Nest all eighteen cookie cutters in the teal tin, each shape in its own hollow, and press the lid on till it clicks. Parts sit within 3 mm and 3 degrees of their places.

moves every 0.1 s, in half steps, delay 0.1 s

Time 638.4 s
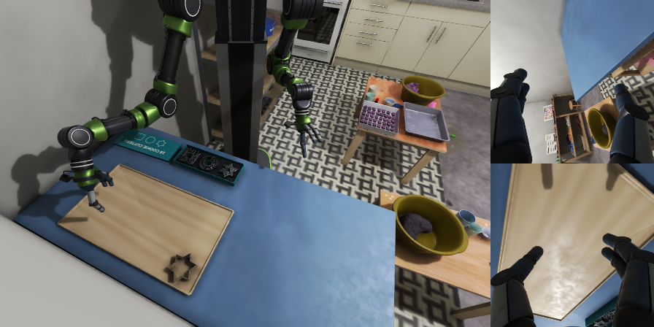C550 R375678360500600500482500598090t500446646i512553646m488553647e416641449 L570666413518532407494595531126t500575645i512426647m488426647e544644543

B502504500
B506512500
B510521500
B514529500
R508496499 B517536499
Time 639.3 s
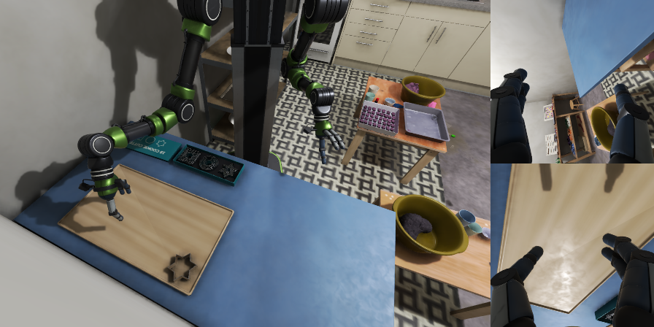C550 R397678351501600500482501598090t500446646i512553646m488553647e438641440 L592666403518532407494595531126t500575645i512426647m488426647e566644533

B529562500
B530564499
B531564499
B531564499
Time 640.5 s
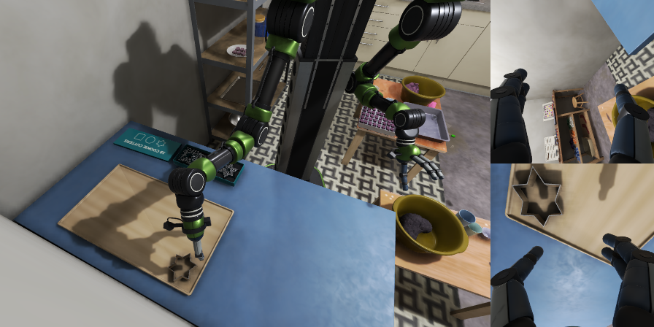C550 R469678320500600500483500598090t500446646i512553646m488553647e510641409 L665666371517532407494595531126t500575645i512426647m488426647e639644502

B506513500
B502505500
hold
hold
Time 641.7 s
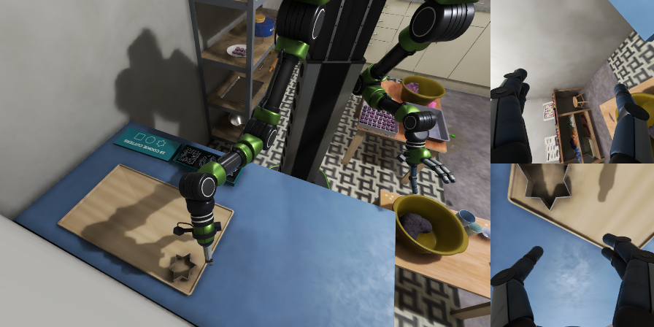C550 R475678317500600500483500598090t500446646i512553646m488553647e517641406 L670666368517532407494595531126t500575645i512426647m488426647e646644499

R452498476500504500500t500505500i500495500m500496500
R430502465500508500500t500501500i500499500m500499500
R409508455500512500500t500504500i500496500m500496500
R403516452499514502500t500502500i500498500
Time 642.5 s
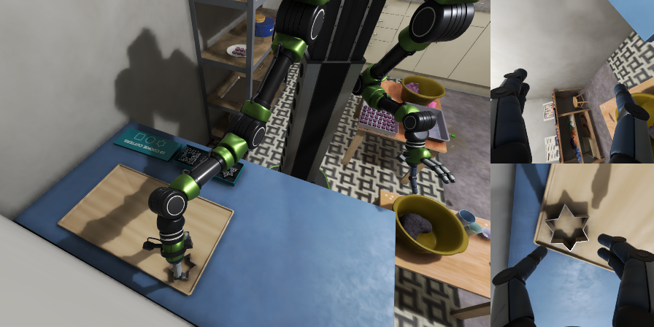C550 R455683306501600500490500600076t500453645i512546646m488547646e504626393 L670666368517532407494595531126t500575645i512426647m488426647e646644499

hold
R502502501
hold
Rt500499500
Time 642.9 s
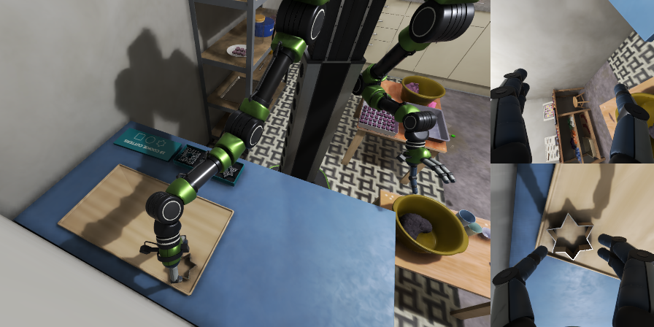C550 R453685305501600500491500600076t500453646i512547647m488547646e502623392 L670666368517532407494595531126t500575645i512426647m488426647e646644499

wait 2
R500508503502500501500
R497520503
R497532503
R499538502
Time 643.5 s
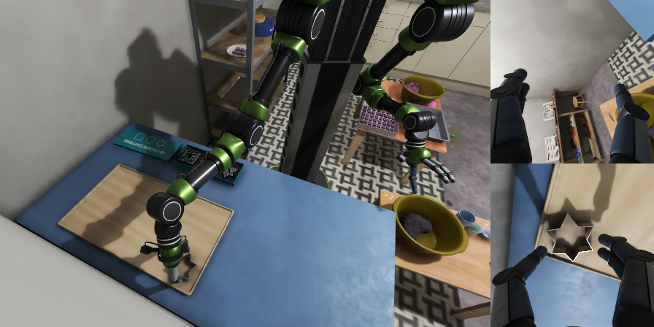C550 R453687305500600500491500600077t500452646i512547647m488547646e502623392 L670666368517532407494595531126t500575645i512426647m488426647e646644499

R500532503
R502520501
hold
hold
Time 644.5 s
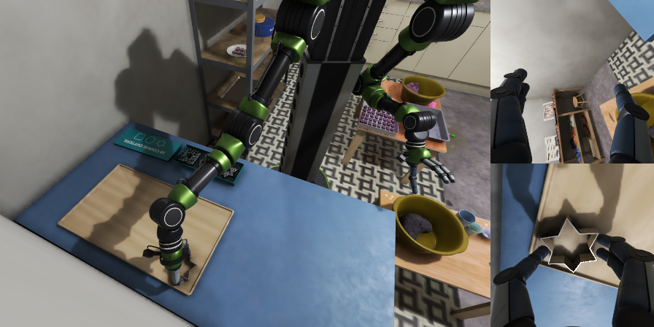C550 R453693305500600500491500600071t500456646i512544646m488544646e501622391 L670666368517532407494595531126t500575645i512426647m488426647e646644499

Rt500505500i500495500m500495500
Rt500505500i500495500m500495500
Rt500501500i500499500m500499500
Rt500504500i500497500m500497500
Rt500507499i500495500m500495500
hold
Rt500507499i500494500m500494500
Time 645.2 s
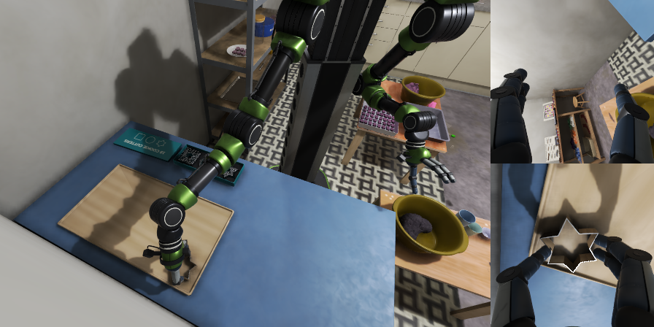C550 R453693305500600500491500600062t500460645i512540647m488539647e501622391 L670666368517532407494595531126t500575645i512426647m488426647e646644499

Rt500507499i500494499
hold
Rm500494499
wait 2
R500482503
R502462504
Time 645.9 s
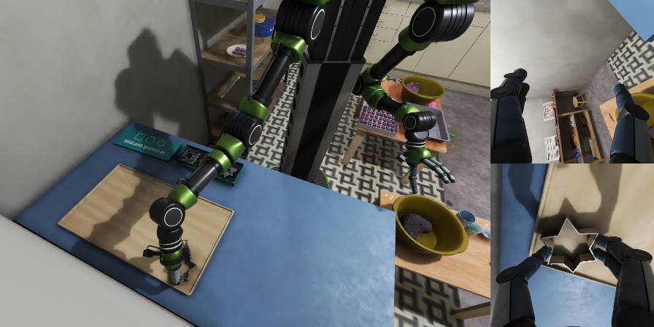C550 R453693305500600500491500600062t500460645i512539646m488539647e501622391 L670666368517532407494595531126t500575645i512426647m488426647e646644499

R507432517
R514414536
R525422572
R537444604500498500500
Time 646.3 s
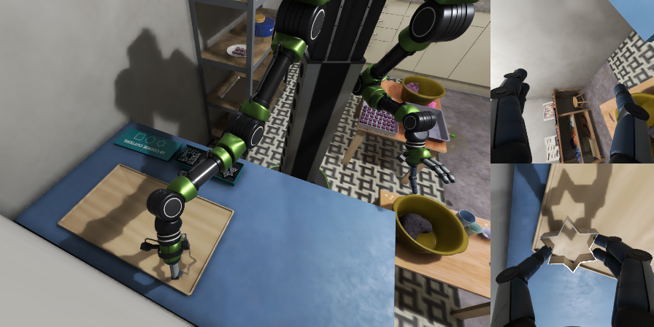C550 R453683308500600500491500600062t500460645i512539646m488539646e503626394 L670666368517532407494595531126t500575645i512426647m488426647e646644499

R544472629
R547486637
R549496641
R549498641
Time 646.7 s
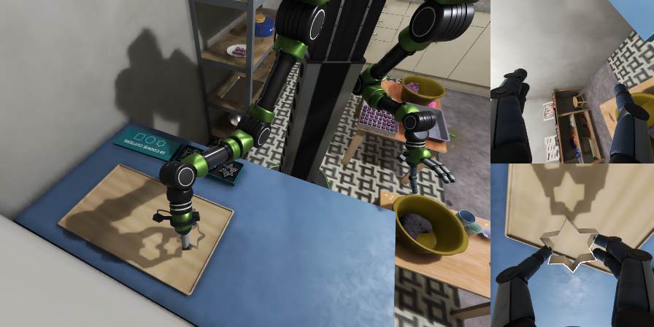C550 R460678328499600499490501599062t500460645i512539646m488539646e511640408 L670666368517532407494595531126t500575645i512426647m488426647e646644499

R549500641501498498500
R549500641
R549500641
R547500640
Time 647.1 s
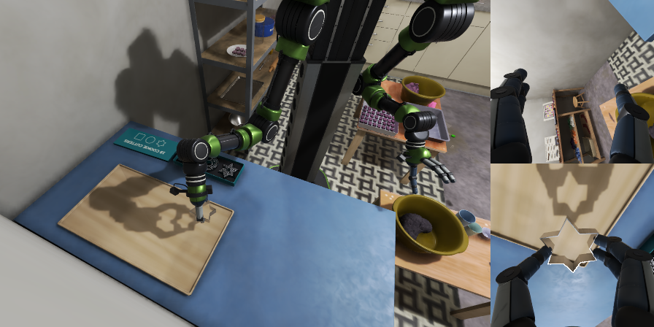C550 R467678350499600499489501599062t500460645i512539646m488539646e520650425 L670666368517532407494595531126t500575645i512426647m488426647e646644499

R547500640
R547500640501498498500
R549500641
R547502640
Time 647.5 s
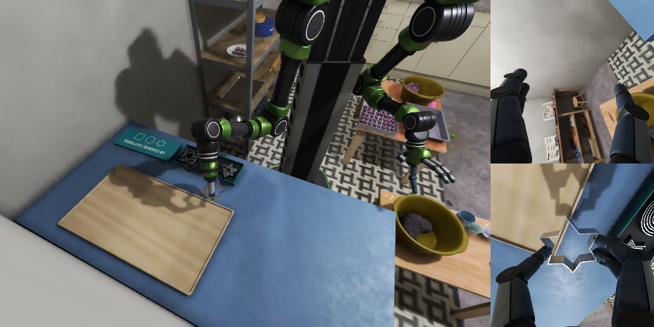C550 R474678373500600499489501599062t500460645i512539646m488539646e532655440 L670666368517532407494595531126t500575645i512426647m488426647e646644499

R547504640
R547508634
R542522619501498498500
R533534596
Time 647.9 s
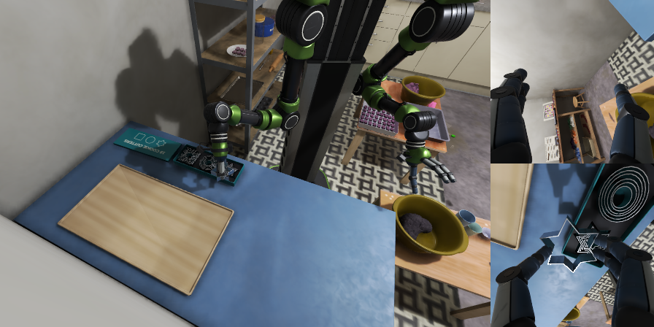C550 R481678396500600499488501599062t500460645i512539646m488539646e546656451 L670666368517532407494595531126t500575645i512426647m488426647e646644499

R521536561
R512530532
R505518512
hold
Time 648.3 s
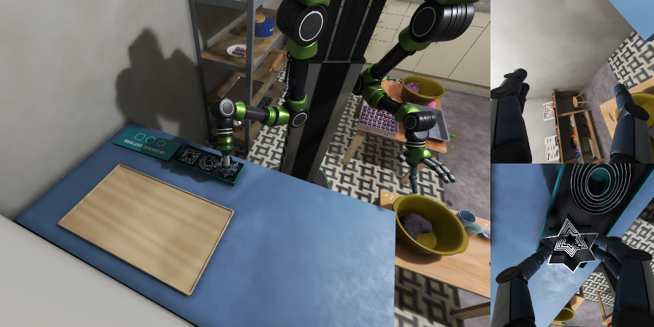C550 R484683406500600499488501599062t500460645i512539646m488539646e557655455 L671666368517532407494595531126t500575645i512426647m488426647e646644499

hold
R500500500502500501500
hold
hold
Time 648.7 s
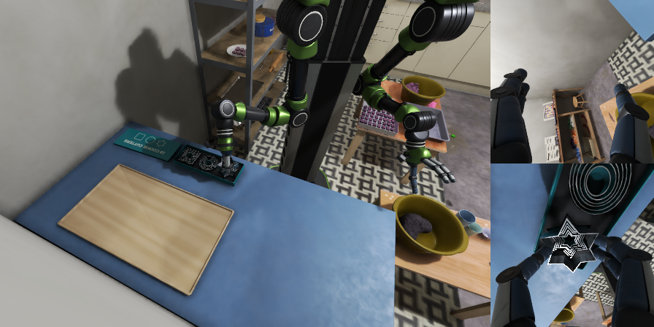C550 R484684406500600500488500599062t500460645i512539646m488539646e557655455 L670666368517532407494595531126t500575645i512426647m488426647e646644499

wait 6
R500500500
hold
hold
R503508500
R504516498
R507526498500502500500
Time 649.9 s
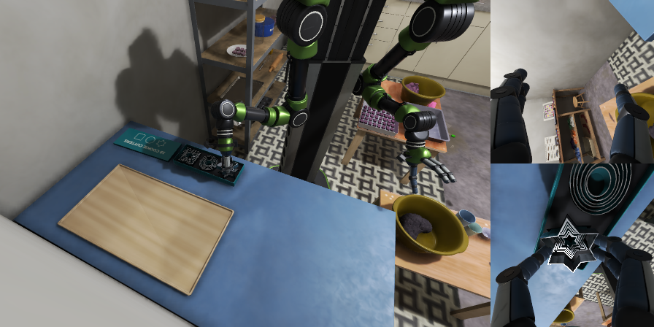C550 R484685406500600500488500599062t500460645i512539646m488539646e557655455 L670666368517532407494595531126t500575645i512426647m488426647e646644499

R504528498
R504524498
R501518498
hold
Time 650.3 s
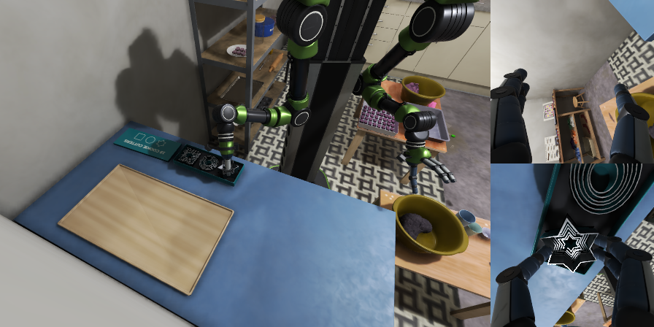C550 R485689405500600500488500599062t500460645i512539646m488539646e559655456 L670666368517532407494595531126t500575645i512426647m488426647e646644499

hold
hold
hold
R500504503
R502508504
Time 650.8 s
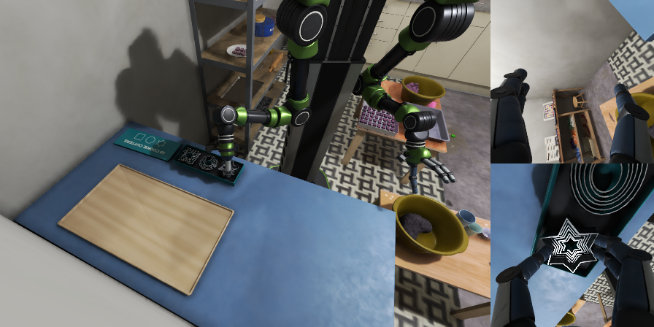C550 R485690405500600500488500599062t500460645i512539646m488539646e559655456 L670666368517532407494595531126t500575645i512426647m488426647e646644499

R502510504498500499500
R502506501
hold
hold
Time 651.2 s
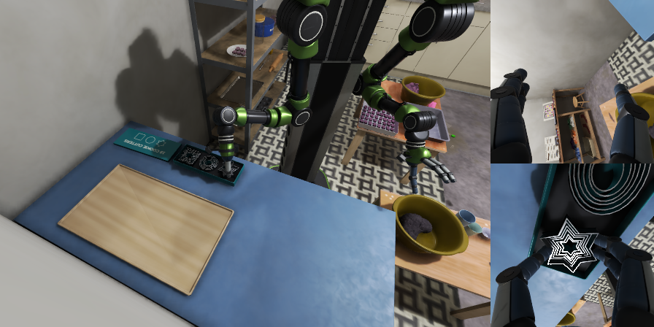C550 R485692405500600500488501599062t500460645i512539646m488539646e560655456 L670666368517532407494595531126t500575645i512426647m488426647e646644499

hold
Rt500503500i500497500m500497500
Rt500499500i500499500m500499500
Rt500499500i500502500m500502500
Rt500498500i500503500m500503500
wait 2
Rt500499500
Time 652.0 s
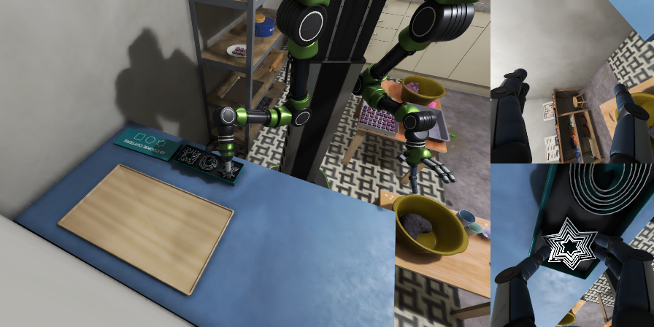C550 R485692405500600499488501599066t500458645i512542646m488541647e560655456 L670666368517532407494595531126t500575645i512426647m488426647e646644499

Rt500499500
R502496501
R502488501
R502478501
R500470500
R500470500
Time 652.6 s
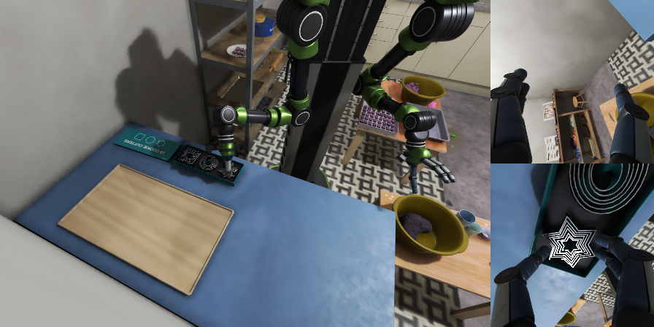C550 R485690405500600499488501599068t500457645i512542646m488542647e560655456 L670666368517532407494595531126t500575645i512426647m488426647e646644499

R500478500
R500486500
hold
hold
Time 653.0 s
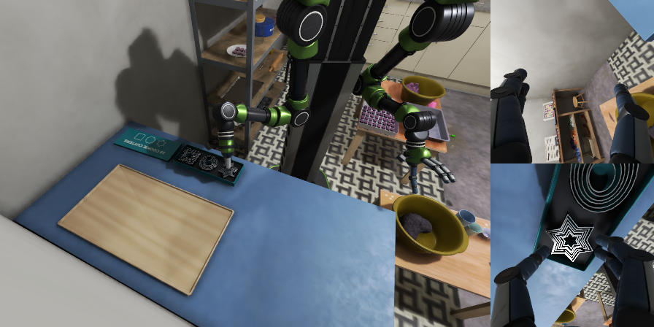C550 R485686405500600499488501599068t500457645i512542646m488542647e558655456 L670666368517532407494595531126t500575645i512426647m488426647e646644499

hold
hold
R495486503t500492500i500508500m500509500
R485472508500502500500t500483500i500516500m500517500
R455462521500506500500t500478500i500523500m500524500
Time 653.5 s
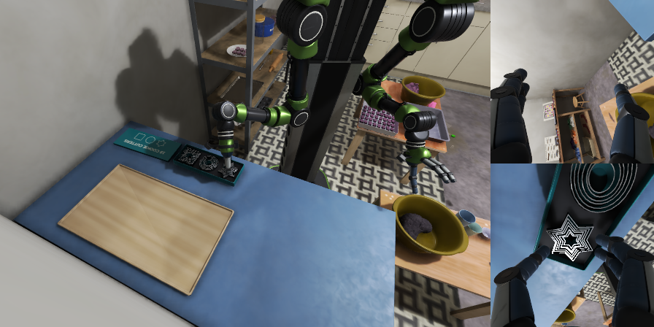C550 R485686405500600500488501599071t500456645i512544647m488543647e558655456 L670666368517532407494595531126t500575645i512426647m488426647e646644499

R424464535500512500500t500477501i500525500m500524500
R393474547500516500500i500517500
R377484555500518500500t500490499m500509499
R369492558502518501500t500496499i500502500
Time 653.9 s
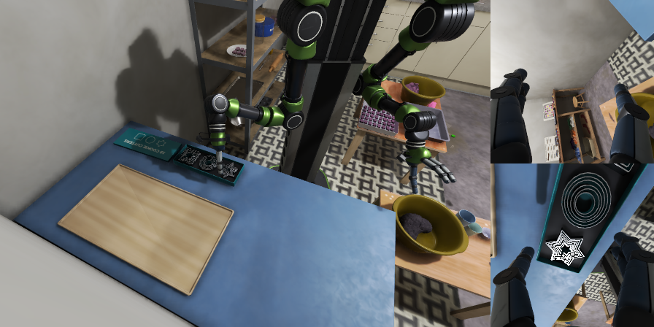C550 R475680409500600499494501600126t500429647i512572647m488571647e549656451 L671666368517532407494595531126t500575645i512426647m488426647e646644499

R368496560502518501500m500501500
R369498558502518501500
R369498558502518501500
R369498558502518501500
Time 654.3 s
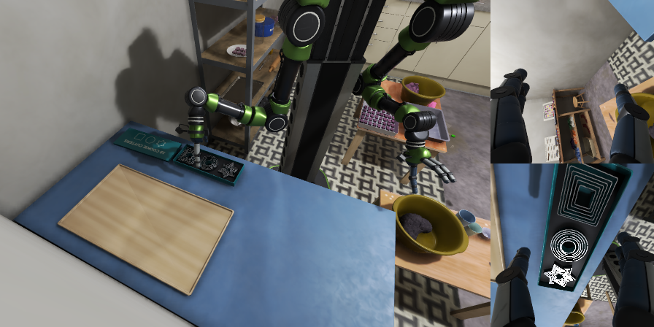C550 R453679418501600499504501600126t500425645i512574647m488574646e532655448 L670666368517532407494595531126t500575645i512426647m488426647e646644499

R368498557502518501500
R368498557502518501500
R369498558502520501500
R369498558500520503500
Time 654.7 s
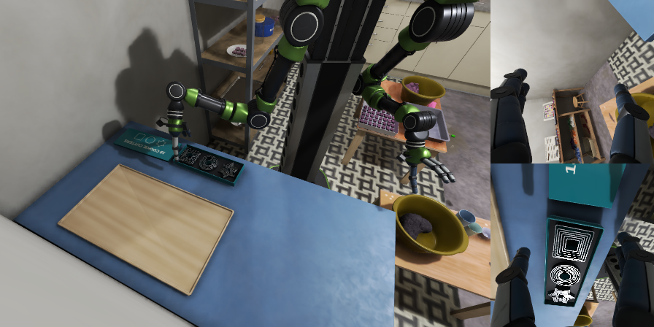C550 R431680427501600500514500599126t500425645i512574647m488574647e514651448 L670666368517532407494595531126t500575645i512426647m488426647e646644499

R371496559500520503500
R369496558500518503500
R369498558500518503500
R370504557502518501500
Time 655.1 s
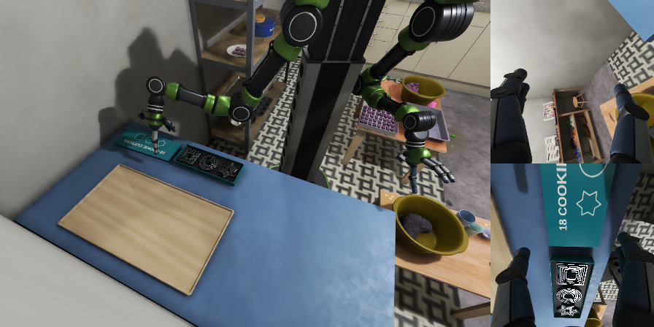C550 R406680437501600500526500597126t500425645i512574647m488574647e492640452 L670666368517532407494595531126t500575645i512426647m488426647e646644499

R376514556502518501500
R398532546
R426548533500508503500
R457548518
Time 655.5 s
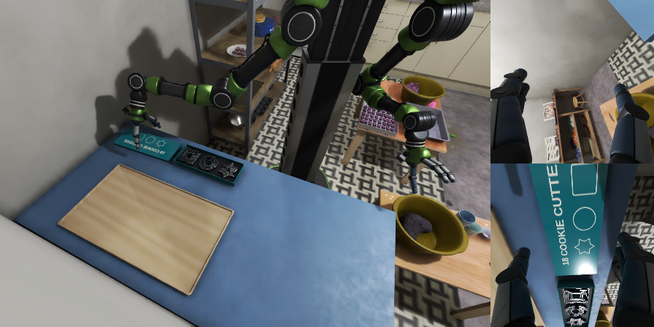C550 R388682445501600500534500594126t500425645i512574647m488574647e479630455 L670666368517532407494595531126t500575645i512426647m488426647e645644498

R482536508
hold
R500508500
hold
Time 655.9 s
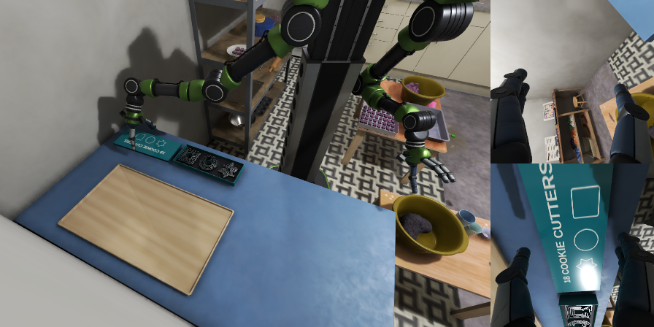C550 R382688447501600500535500594126t500425645i512574647m488574647e474624456 L670666368517532407494595531126t500575645i512426647m488426647e645644498

hold
hold
R503498500
R506504500
R508514499
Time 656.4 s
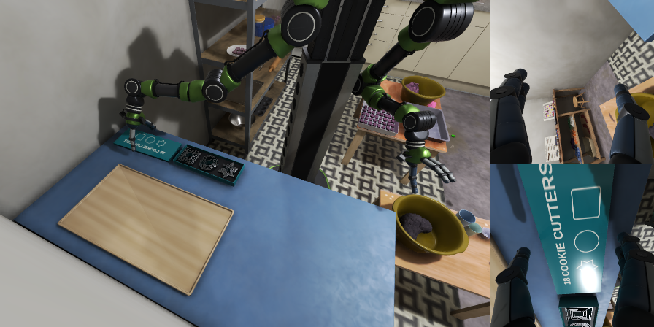C550 R382689447500600500535500594126t500425645i512574647m488574647e474624456 L670666368517532407494595531126t500575645i512426647m488426647e645644498

R508528499500498500500
R506540500
R503540500
R503530500502500501500
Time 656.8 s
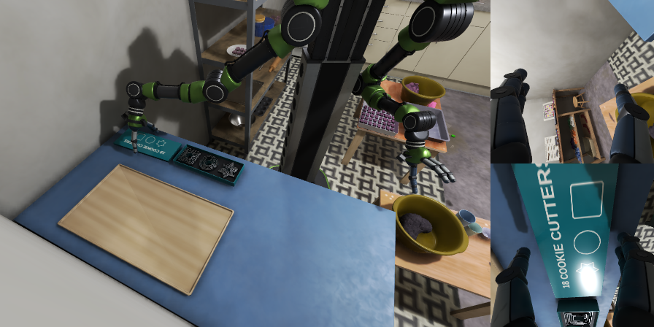C550 R383693447500600500535500594126t500425645i512574647m488574647e474624456 L670666368517532407494595531126t500575645i512426647m488426647e645644498

R503516500
hold
hold
hold
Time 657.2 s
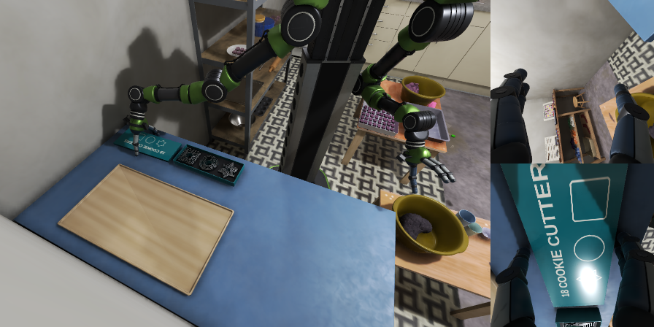C550 R383697447500600500535500594126t500425645i512574647m488574647e473624456 L670666368517532407494595531126t500575645i512426647m488426647e645644498

hold
hold
hold
R503496500
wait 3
Rt500504500i500496500m500496500
Rt500505500i500495500m500495500
Rt500505500
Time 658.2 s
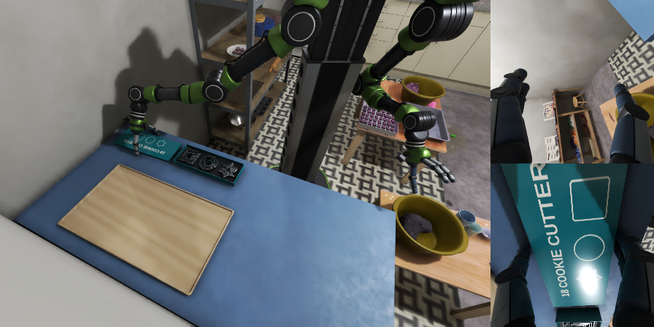C550 R383697447500600500535500594126t500427646i512572647m488572647e474624456 L670666368517532407494595531126t500575645i512426647m488426647e645644498

Rt500504500i500496500m500496500
Rt500504500i500496500m500496500
Rt500504500i500496500m500496500
Rt500504501i500498501m500497501
Rt500515504i500490503m500490503
Rt500526504i500481504m500481504
Rt500529504i500478504m500478504
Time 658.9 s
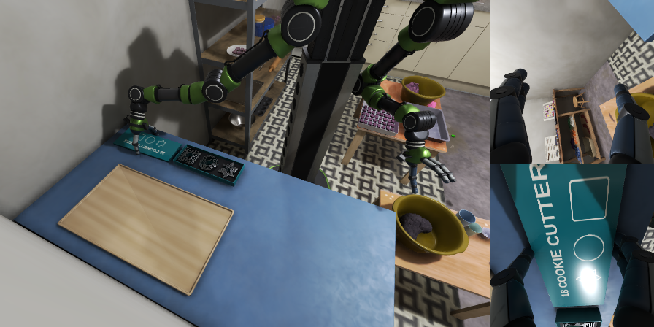C550 R383697447500600500535500594116t500433646i512567647m488567647e474624456 L670666368517532407494595531126t500575645i512426647m488426647e645644498

Rt500528503i500477503m500477503
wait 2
R503484500
R503466500
R507432495
R515406489
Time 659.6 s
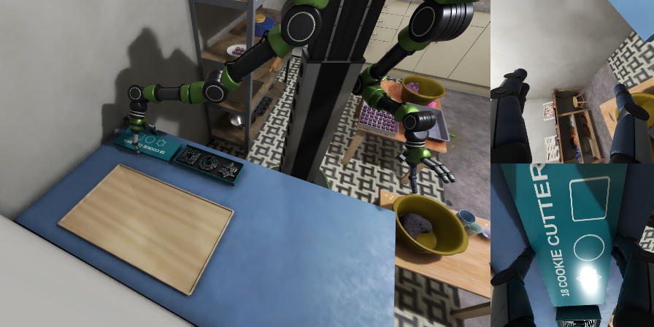C550 R383695447500600500535500594115t500434646i512566647m488566647e474625456 L670666368517532407494595531126t500575645i512426647m488426647e645644498

R540404469
R569420449500502500500
R593448430
R605472417498502499500
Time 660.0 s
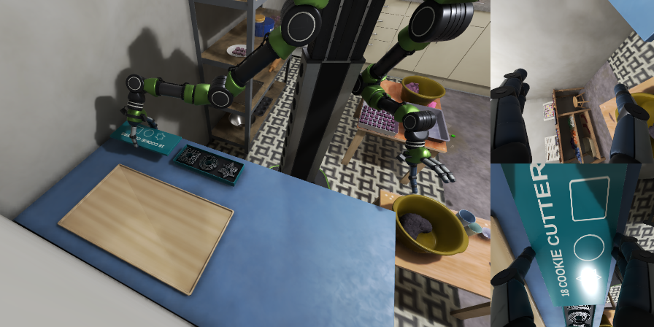C550 R388681443499600500535500594115t500434646i512566647m488566647e481631454 L670666369517532407494595531126t500575645i512426647m488426647e645644498

R611488413498502499500
R613496410
R613500413500502497500
R613500413
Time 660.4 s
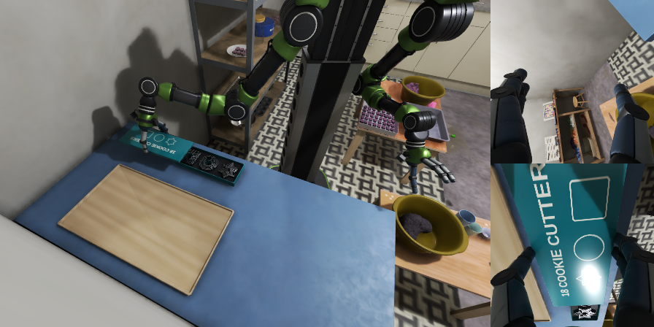C550 R405678430499600500536500593115t500434646i512566647m488566647e496643448 L670666368517532407494595531126t500575645i512426647m488426647e646644498

R612498412498502499500
R612498412498502499500
R612498412
R612498415498502499500
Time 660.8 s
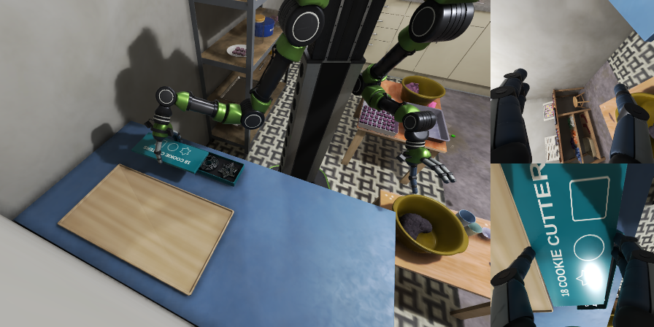C550 R426678414500600500538500593115t500434646i512566647m488566647e515651444 L670666368517532407494595531126t500575645i512426647m488426647e646644498

R612500415
R609504415500502500500
R597512426500502500500
R580520440
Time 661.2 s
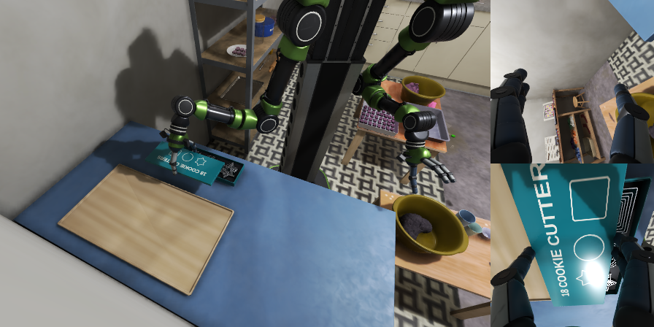C550 R442678402500600500538500592115t500434646i512566647m488566647e525654443 L670666368517532407494595531126t500575645i512426647m488426647e646644499

R551522463
R528518480
R511512494
R504506498498500499500
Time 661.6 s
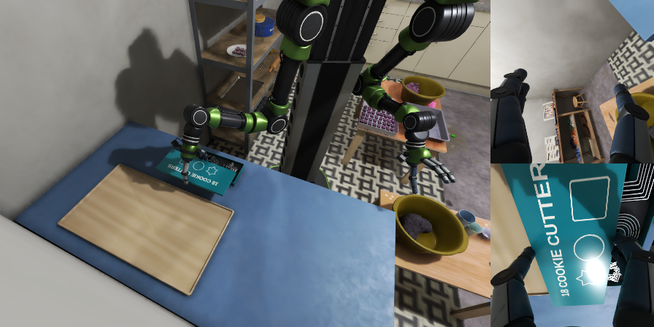C550 R452681394500600500539500592115t500434646i512566647m488566647e533655444 L670666368517532407494595531126t500575645i512426647m488426647e646644499

hold
hold
hold
hold
hold
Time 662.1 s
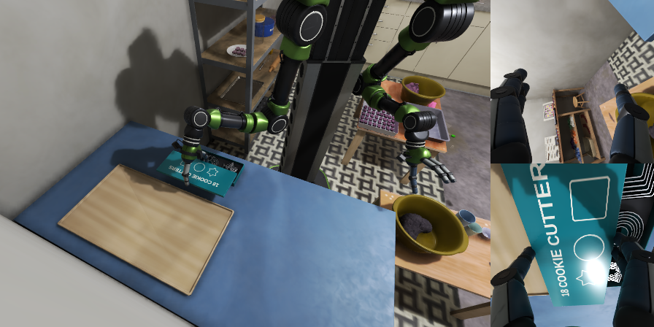C550 R453682394500600500539500592115t500434646i512566647m488566647e533655445 L670666368517532407494595531126t500575645i512426647m488426647e646644499

hold
R508498515
R514500533501500498500
R527502566503500497500
R536504590504502495500
R541510599505502494500
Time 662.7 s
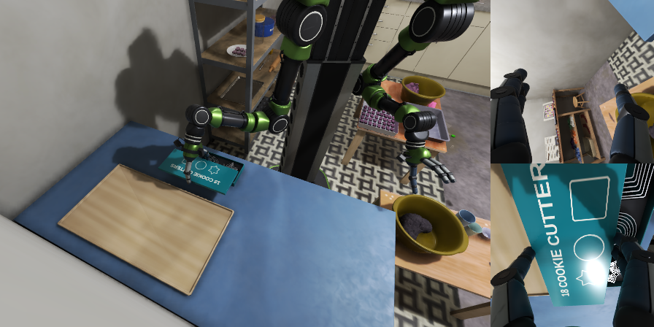C550 R455683400501600500539499592115t500434646i512566647m488566647e538656447 L670666368517532407494595531126t500575645i512426647m488426647e646644499

R537516588
R525524559
R515526532
R505524512
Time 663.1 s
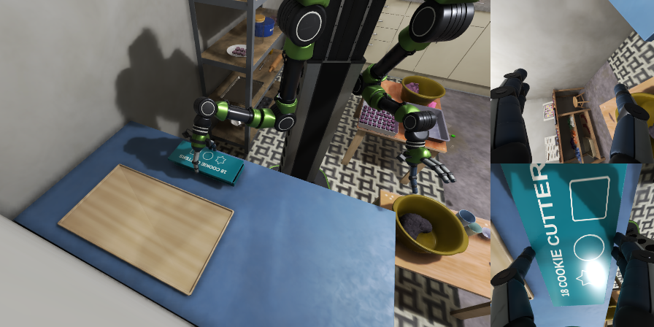C550 R460685413503600502540497592115t500434646i512566647m488566647e544656450 L670666368517532407494595531126t500575645i512426647m488426647e646644499

R502518504501500498500
R503510503
R507502504
R512498505
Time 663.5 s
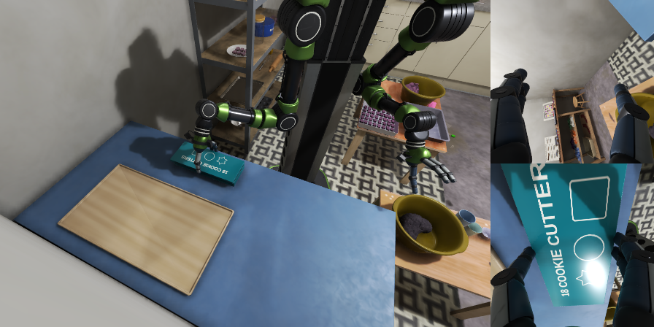C550 R461689414504600503540496592115t500434646i512566647m488566647e545656450 L670666368517532407494595531126t500575645i512426647m488426647e646644499

R512498505
R509500505499500502500
hold
R503504503497500503500
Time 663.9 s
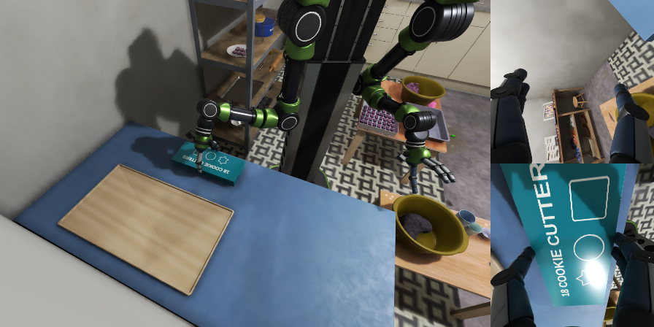C550 R462689415504600502540496592115t500434646i512566647m488566647e547656450 L670666368517532407494595531126t500575645i512426647m488426647e646644499

R503506503496500505500
R503508503495500506500
R503508503495500506500
R502508501
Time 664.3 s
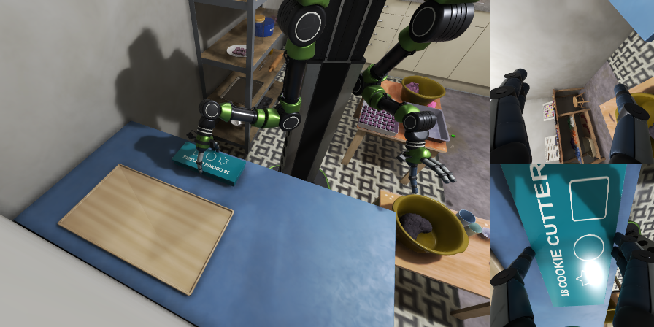C550 R462690415502600500540499592115t500434646i512566647m488566647e549656451 L670666368517532407494595531126t500575645i512426647m488426647e646644499

R502508501
hold
hold
hold
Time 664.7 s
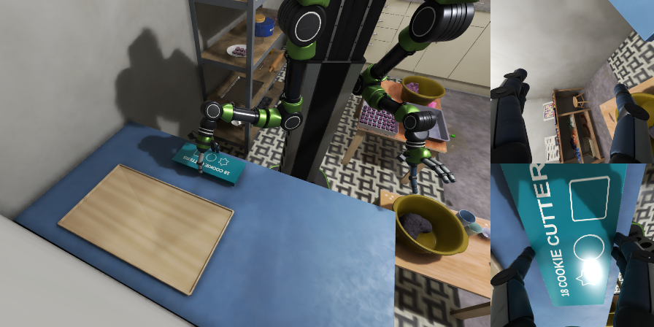C550 R462691415500600499540501592115t500434646i512566647m488566647e550656451 L670666368517532407494595531126t500575645i512426647m488426647e646644499

R502506501
R502512501
R502518501
R502522501
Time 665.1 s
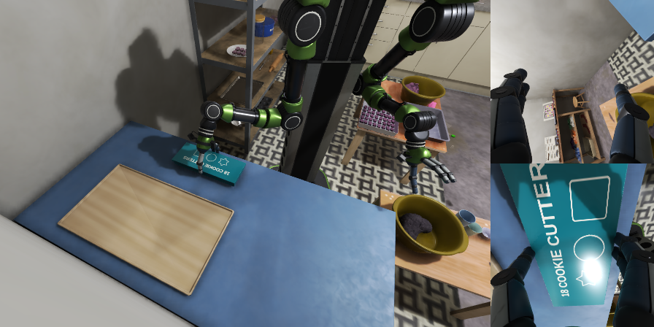C550 R462692415500600499540501592115t500434646i512566647m488566647e550656451 L671666368517532407494595531126t500575645i512426647m488426647e646644499

R502524501
R502526501
R502526501
hold
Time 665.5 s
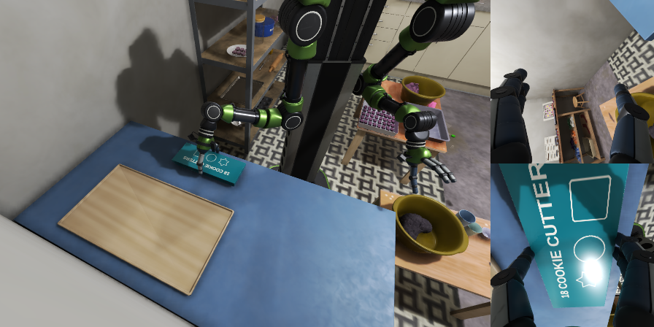C550 R462692415499600499540501592115t500434646i512566647m488566647e550656451 L671666368517532407494595531126t500575645i512426647m488426647e646644499

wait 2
R502514501
R502506501
R502498501
R502492501
